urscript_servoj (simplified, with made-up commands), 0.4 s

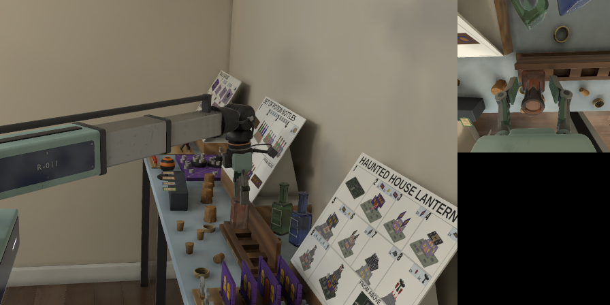R joints -38 91 171 171 -3 -87 37, 707 491 916, 10 0 -99, 1 -100 0, 58. Torso joints 633. Base. Camera 315 -989 1429, 22 94 -25, 98 -21 5
servoj([-0.6586, 1.5944, 0.171, 0.171, -0.0605, -1.5115, 0.6509])
rq_move(100)
set_torso([0.633])
set_base([0.000, 0.000, 0.0000])

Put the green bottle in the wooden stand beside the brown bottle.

servoj([-0.5896, 1.6566, 0.213, 0.213, -0.0095, -1.6199, 0.2456])
set_base([0.000, 0.000, -0.0001])
